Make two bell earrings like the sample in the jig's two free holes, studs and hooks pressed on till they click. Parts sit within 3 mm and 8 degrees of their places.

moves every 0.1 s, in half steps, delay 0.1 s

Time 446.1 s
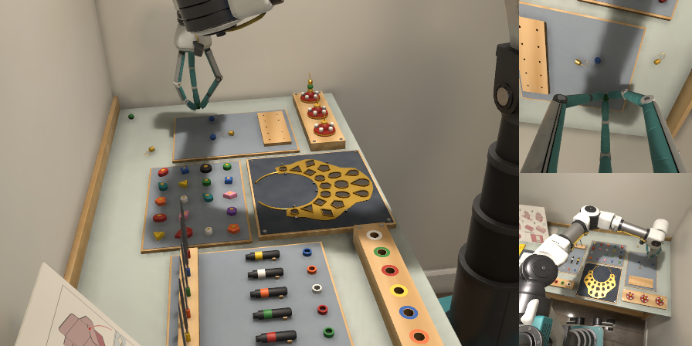C532 R465645566497600506403496523010t500490699i510506699m490505699e480557472

R673466458499482497500
R673468458499482497500
R671466457499482497500
R671468457499482497500
R668468459501482498500e503514499
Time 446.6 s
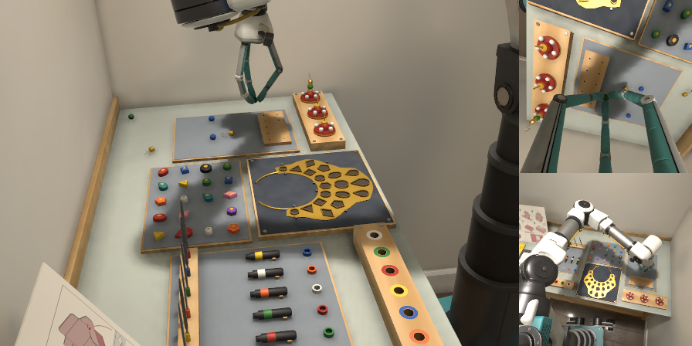C532 R499639558497600505401496511010t500490699i510506699m490505699e479553466

R666470460501484498500
R650478462501488498500
R630488467499490497500
R596506477
R563520484498496499500
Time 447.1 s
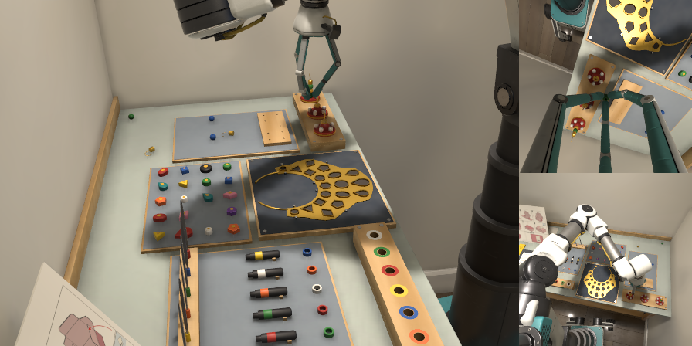C532 R529636551497600505400497502010t500490699i510506699m490505699e480560471

R533520492
R516514493
hold
Rm511495495
hold
